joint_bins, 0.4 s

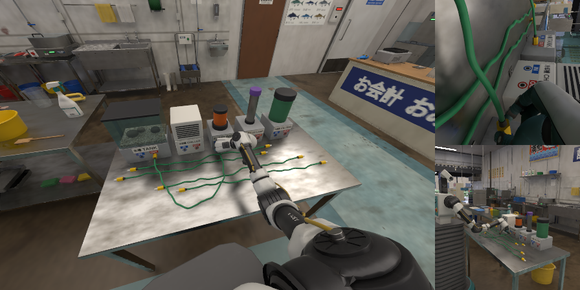R joints 30 21 74 59 -62 -110, 642 -304 43, 73 -11 -68, 15 99 0, 3, tips 17 36 124, 16 62 125, 7 45 63, -10 42 56, -22 41 51. Torso joints 354. Base. Head -24 42. Camera 82 -38 659, 66 -30 -69, -41 -91 1

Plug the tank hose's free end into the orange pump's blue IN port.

132 127 122 128 128 125 0 127 127 128 128 128 128 128 128 128 127 129 128 128 129 128 128 128 128 128 128 128
